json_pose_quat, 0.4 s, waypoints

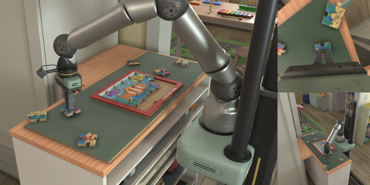R 500 315 44, 0 0 -100, 91 -41 0, 11. Base. Camera -223 1082 643, 44 -77 -46, -86 -51 3
{"arm": {"position": [0.500, 0.315, 0.044], "rotation": [0.001, -0.839, -0.543, -0.002], "gripper": 0.011}, "base": [0.000, 0.000, 0.000]}

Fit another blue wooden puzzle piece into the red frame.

{"arm": {"position": [0.483, 0.268, 0.077], "rotation": [0.001, -0.880, -0.475, -0.002], "gripper": 0.000}}
